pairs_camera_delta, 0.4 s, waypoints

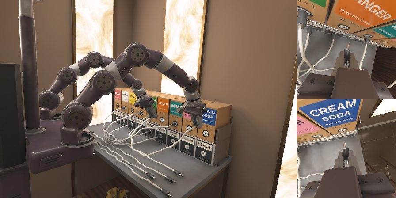R 246 127 865, 27 86 42, 66 15 -74, 16. L 34 105 1089, 49 85 19, 68 -23 -70, 16. Base. Camera 488, 5 -99 -16

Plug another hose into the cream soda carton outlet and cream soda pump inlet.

R: position x=+14 y=+41 z=+21 rotation rx=+0.2 ry=-1.9 rz=-0.6 grip=-16 | L: position x=+47 y=+116 z=-10 rotation rx=-7.8 ry=+2.0 rz=-7.6 grip=-16 | base forward=+0 left=+0 turn_left=+0.0
